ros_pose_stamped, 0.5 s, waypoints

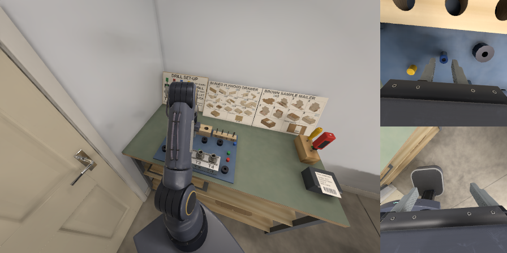R 391 -278 1197, 0 0 -100, 0 -100 0, 110. L 380 538 919, 0 0 -100, 57 -82 0, 33. Base. Head 54 45. Camera 21 66 1597, 42 57 -71, 80 -59 0
right_pose: {position: {x: 0.3910, y: -0.2782, z: 1.1967}, orientation: {x: -1.000, y: 0.000, z: 0.001, w: 0.000}}
right_gripper: {position: 0.1100}
left_pose: {position: {x: 0.3804, y: 0.5381, z: 0.9193}, orientation: {x: 0.954, y: 0.300, z: 0.000, w: 0.000}}
left_gripper: {position: 0.0333}
base: {forward: 0.0000, left: 0.0000, turn_left: 0.000}
head: {pan: 0.934, tilt: 0.784}

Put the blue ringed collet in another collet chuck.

right_pose: {position: {x: 0.3912, y: -0.2779, z: 1.1966}, orientation: {x: -1.000, y: 0.000, z: 0.001, w: 0.001}}
left_pose: {position: {x: 0.3815, y: 0.5378, z: 0.9005}, orientation: {x: 0.954, y: 0.300, z: 0.000, w: 0.000}}
left_gripper: {position: 0.0003}
head: {pan: 0.932, tilt: 0.783}
